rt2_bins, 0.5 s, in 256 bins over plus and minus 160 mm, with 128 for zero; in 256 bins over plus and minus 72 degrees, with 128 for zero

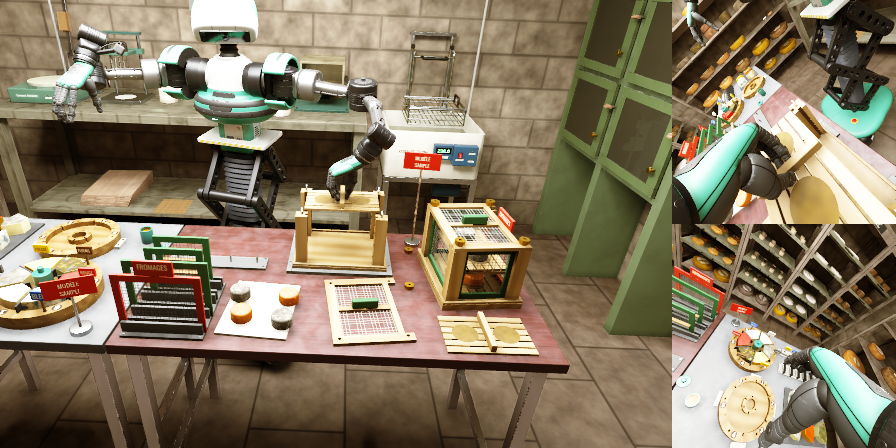R 520 -204 411, 0 0 -100, 100 -1 0, 96, tips 15 -12 123, 21 106 124, 4 106 125, -13 107 122, -28 104 102. L 371 528 208, -1 0 -100, -7 100 0, 9, tips 15 -33 125, 21 -59 126, 4 -56 125, -13 -53 122, -28 -55 110. Base. Camera 1572 832 766, -85 -23 -47, -27 96 3

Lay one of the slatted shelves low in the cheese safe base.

0 128 128 128 128 128 128 0 128 128 128 128 128 128 128 128 128 128 128 128 128 128 128 128 127 118 128 128 128 255 128 128 128 128 128 127 128 127 128 128 128 128 128 128 128 128 128 128
